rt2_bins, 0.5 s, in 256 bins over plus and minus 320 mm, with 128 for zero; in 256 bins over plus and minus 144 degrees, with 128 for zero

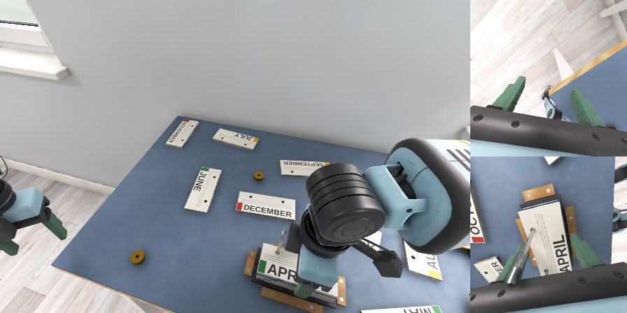R 376 -125 806, 0 0 -100, -95 30 0, 70. L 433 397 800, -1 0 -100, 38 -93 0, 75. Base. Head 0 44. Camera 219 0 1240, 72 0 -69, 0 -100 0

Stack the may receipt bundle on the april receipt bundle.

0 128 131 157 128 128 110 81 128 128 128 128 128 128 81 128 128 128 128 128
